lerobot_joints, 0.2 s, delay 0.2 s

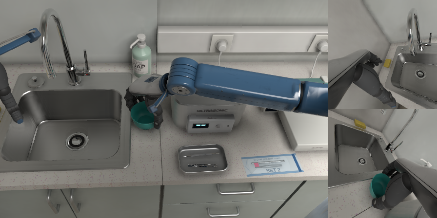R joints 8 44 -28 106 22 -59 37, 666 -344 951, 0 1 -100, 100 0 0, 93, tips 22 7 177, 30 120 178, 6 123 178, -17 115 173, -39 115 155. L joints 46 9 -42 90 12 -90 42, 834 -4 1173, 0 0 -100, -100 0 0, 136, tips 21 15 175, 30 -148 177, 6 -149 178, -18 -150 173, -40 -147 146. Torso joints 659. Camera 225 90 1714, 41 -50 -76, -74 -67 4
{"right_j1.pos": 8.3, "right_j2.pos": 44.1, "right_j3.pos": -27.5, "right_j4.pos": 106.2, "right_j5.pos": 21.8, "right_j6.pos": -59.1, "right_j7.pos": 37.0, "right_grip.pos": 68, "right_thumb_x.pos": 21.6, "right_thumb_y.pos": 7.3, "right_thumb_z.pos": 176.9, "right_index_x.pos": 29.5, "right_index_y.pos": 120.4, "right_index_z.pos": 178.2, "right_middle_x.pos": 5.6, "right_middle_y.pos": 123.4, "right_middle_z.pos": 178.0, "right_ring_x.pos": -17.4, "right_ring_y.pos": 115.2, "right_ring_z.pos": 172.5, "right_little_x.pos": -38.8, "right_little_y.pos": 115.3, "right_little_z.pos": 155.2, "left_j1.pos": 45.8, "left_j2.pos": 8.8, "left_j3.pos": -42.5, "left_j4.pos": 89.8, "left_j5.pos": 12.2, "left_j6.pos": -90.3, "left_j7.pos": 41.9, "left_grip.pos": 100, "left_thumb_x.pos": 21.3, "left_thumb_y.pos": 15.4, "left_thumb_z.pos": 175.3, "left_index_x.pos": 29.9, "left_index_y.pos": -148.5, "left_index_z.pos": 177.0, "left_middle_x.pos": 5.7, "left_middle_y.pos": -149.0, "left_middle_z.pos": 177.9, "left_ring_x.pos": -17.8, "left_ring_y.pos": -150.0, "left_ring_z.pos": 172.6, "left_little_x.pos": -39.9, "left_little_y.pos": -147.0, "left_little_z.pos": 145.9, "t1.pos": 659.2}

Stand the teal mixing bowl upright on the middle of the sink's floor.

{"right_j1.pos": 8.3, "right_j2.pos": 44.1, "right_j3.pos": -27.5, "right_j4.pos": 106.2, "right_j5.pos": 21.8, "right_j6.pos": -59.1, "right_j7.pos": 36.9, "right_grip.pos": 54, "right_thumb_x.pos": 22.3, "right_thumb_y.pos": 28.0, "right_thumb_z.pos": 175.9, "right_index_x.pos": 29.7, "right_index_y.pos": 110.1, "right_index_z.pos": 177.2, "right_middle_x.pos": 5.5, "right_middle_y.pos": 115.3, "right_middle_z.pos": 177.1, "right_ring_x.pos": -17.5, "right_ring_y.pos": 116.4, "right_ring_z.pos": 172.5, "right_little_x.pos": -39.0, "right_little_y.pos": 119.1, "right_little_z.pos": 155.2, "left_j1.pos": 45.8, "left_j2.pos": 8.8, "left_j3.pos": -42.5, "left_j4.pos": 89.8, "left_j5.pos": 12.2, "left_j6.pos": -90.3, "left_j7.pos": 41.9, "left_grip.pos": 100, "left_thumb_x.pos": 21.3, "left_thumb_y.pos": 15.4, "left_thumb_z.pos": 175.3, "left_index_x.pos": 29.9, "left_index_y.pos": -148.5, "left_index_z.pos": 177.0, "left_middle_x.pos": 5.7, "left_middle_y.pos": -149.0, "left_middle_z.pos": 177.9, "left_ring_x.pos": -17.8, "left_ring_y.pos": -150.0, "left_ring_z.pos": 172.6, "left_little_x.pos": -39.9, "left_little_y.pos": -147.0, "left_little_z.pos": 145.9, "t1.pos": 659.2}
